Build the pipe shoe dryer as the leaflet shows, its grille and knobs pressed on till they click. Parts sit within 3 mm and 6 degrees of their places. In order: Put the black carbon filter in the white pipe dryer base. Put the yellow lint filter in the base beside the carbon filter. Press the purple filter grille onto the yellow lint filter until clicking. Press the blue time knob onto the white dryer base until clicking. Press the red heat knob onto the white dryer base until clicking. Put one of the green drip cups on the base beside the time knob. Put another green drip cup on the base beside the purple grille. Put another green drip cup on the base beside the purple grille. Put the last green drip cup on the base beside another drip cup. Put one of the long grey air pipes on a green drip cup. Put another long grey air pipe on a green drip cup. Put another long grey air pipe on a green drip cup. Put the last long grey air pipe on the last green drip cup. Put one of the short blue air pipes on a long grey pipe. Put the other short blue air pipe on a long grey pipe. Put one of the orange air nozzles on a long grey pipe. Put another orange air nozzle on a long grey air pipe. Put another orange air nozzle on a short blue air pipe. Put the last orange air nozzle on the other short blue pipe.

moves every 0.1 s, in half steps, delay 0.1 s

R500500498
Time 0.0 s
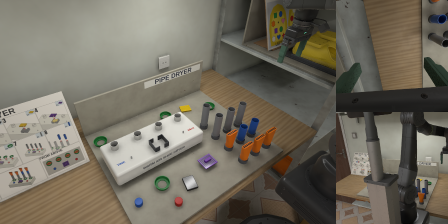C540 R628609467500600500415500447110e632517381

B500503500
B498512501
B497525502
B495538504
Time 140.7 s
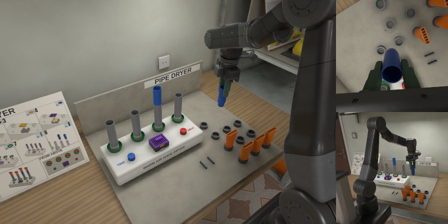C540 R553629434501600501522500402031e568524355

R404452504498492500500
R404452504500492500500
R402454505500492502500
R402458503500492502500
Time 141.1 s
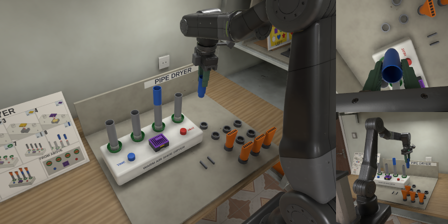C540 R528617435500600500528500404031e558526354

R410472503500494502500
R425490504500494500500
R449510502
R473522500500496502500
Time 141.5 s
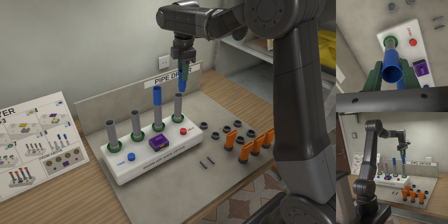C540 R513614437501600500532500405031e552529356

R492516500
hold
hold
hold
hold
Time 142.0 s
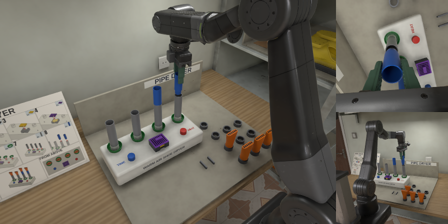C540 R511617437500600500534500406031e550530357

hold
hold
R504500499
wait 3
R501500498
R501504498500500498500
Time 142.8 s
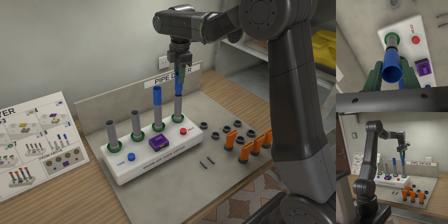C540 R511618437500600500534500406031e550530357

R501508498
R502510500
R502510500
R501510498
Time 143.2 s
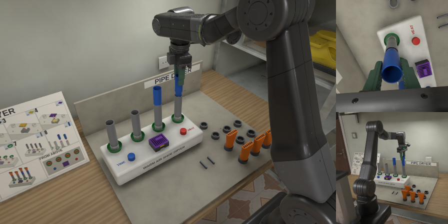C540 R511620437500600500534500406031e549531358

R501510498
R501510498
R501510498
R501510498
